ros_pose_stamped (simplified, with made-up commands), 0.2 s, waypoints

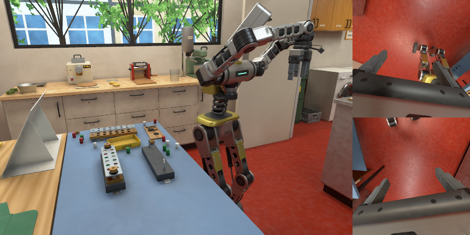R 403 13 352, 0 0 -100, 0 100 0, 110. L 285 326 323, 0 0 -100, 0 -100 0, 110. Base. Camera 898 -1107 513, -74 60 -31, 63 78 -1
right_pose: {position: {x: 0.4026, y: 0.0125, z: 0.3519}, orientation: {x: 0.000, y: 1.000, z: 0.000, w: 0.001}}
right_gripper: {position: 0.1100}
left_pose: {position: {x: 0.2847, y: 0.3264, z: 0.3227}, orientation: {x: 1.000, y: 0.000, z: 0.001, w: 0.000}}
left_gripper: {position: 0.1100}
base: {forward: 0.0000, left: 0.0000, turn_left: 0.000}

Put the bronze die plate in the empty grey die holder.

right_pose: {position: {x: 0.4032, y: 0.0120, z: 0.3520}, orientation: {x: 0.000, y: 1.000, z: 0.000, w: 0.000}}
left_pose: {position: {x: 0.2853, y: 0.3259, z: 0.3227}, orientation: {x: 1.000, y: 0.000, z: 0.000, w: 0.000}}
base: {forward: 0.0112, left: 0.0001, turn_left: -0.054}
